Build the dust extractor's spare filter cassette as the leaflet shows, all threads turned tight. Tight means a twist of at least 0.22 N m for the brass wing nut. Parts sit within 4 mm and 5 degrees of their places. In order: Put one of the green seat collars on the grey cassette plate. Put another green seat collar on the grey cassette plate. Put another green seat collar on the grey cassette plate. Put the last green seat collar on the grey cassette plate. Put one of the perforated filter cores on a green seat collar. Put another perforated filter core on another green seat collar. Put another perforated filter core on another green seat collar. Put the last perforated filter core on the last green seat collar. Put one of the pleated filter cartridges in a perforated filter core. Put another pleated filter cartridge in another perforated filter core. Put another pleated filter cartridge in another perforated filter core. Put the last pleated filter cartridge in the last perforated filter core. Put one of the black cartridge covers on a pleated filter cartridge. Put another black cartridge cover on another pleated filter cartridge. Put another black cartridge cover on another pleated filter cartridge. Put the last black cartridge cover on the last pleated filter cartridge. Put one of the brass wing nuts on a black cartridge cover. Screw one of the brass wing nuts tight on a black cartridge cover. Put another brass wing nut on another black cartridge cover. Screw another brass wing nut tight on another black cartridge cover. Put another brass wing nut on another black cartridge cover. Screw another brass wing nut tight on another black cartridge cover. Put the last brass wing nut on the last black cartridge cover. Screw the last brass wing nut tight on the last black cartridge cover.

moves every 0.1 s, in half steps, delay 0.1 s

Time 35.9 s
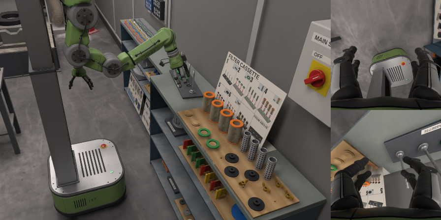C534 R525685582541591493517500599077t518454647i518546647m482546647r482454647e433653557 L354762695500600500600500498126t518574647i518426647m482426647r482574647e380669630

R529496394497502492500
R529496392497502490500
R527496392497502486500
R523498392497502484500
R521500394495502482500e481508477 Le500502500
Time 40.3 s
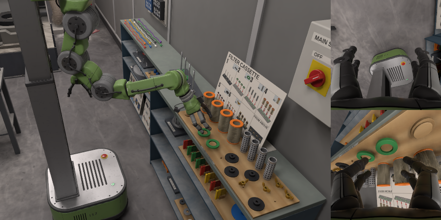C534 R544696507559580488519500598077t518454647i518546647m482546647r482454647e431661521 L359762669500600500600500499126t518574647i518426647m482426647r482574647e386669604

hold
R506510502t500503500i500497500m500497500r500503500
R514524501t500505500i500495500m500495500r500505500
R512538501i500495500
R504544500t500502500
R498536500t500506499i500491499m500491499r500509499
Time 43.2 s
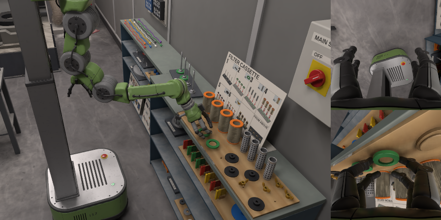C534 R546705507559580488519500598053t518467646i518535646m482519644r482481644e432662521 L359762669500600500600500499126t518574647i518426647m482426647r482574647e386669604

R501420516
R502410538
R502416564
R503430584500498500500
R504444596
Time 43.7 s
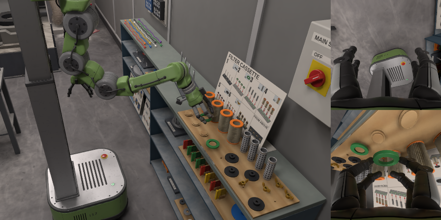C534 R547686517560579488519500598053t518467647i518535646m482517643r482483643e436658524 L359762669500600500600500499126t518574647i518426647m482426647r482574647e386669604

R502452602
R501458606
R497466606502498500500
R497470606
R495474609500496500500
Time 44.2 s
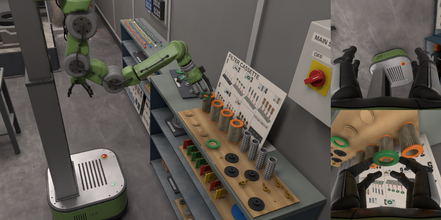C534 R547675544560579489518500598053t518467647i518535646m482517643r482483643e442654531 L359762669500600500600500499126t518574647i518426647m482426647r482574647e386669604

R493476609
R489478609
R487480609502498502500
R487482609e521474549
R485484609e517472551
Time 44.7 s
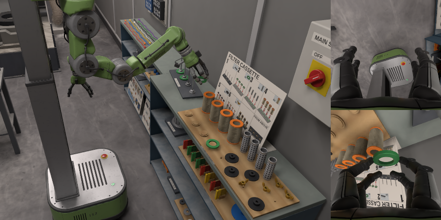C534 R545670573559580490517500599053t518467647i518535646m482517643r482483643e448649543 L359762669500600500600500499126t518574647i518426647m482426647r482574647e386669604

R483484609e515474553
R479486608500496500500e514476555
R479486608e512474559
R477488608e510470561
R476492600502498500500e506472558
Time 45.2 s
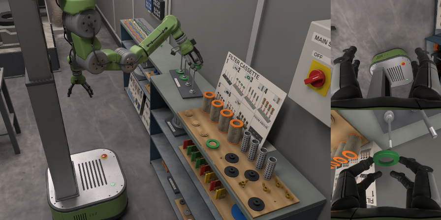C534 R541666602560580490515501599053t518467647i518535646m482517643r482483643e452641559 L359762669500600500600500499126t518574647i518426647m482426647r482574647e386669604

R477496586e503476548
R482502563e500482538
R488506539e499490522
R493508516e499496508
R496504504
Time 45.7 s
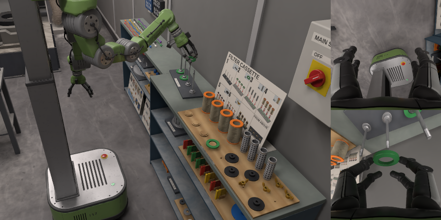C534 R537667619560580490515501599053t518467647i518535646m482517643r482483643e452637567 L359762670500600500600500499126t518574647i518426647m482426647r482574647e386669604

hold
hold
hold
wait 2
R500498494
hold
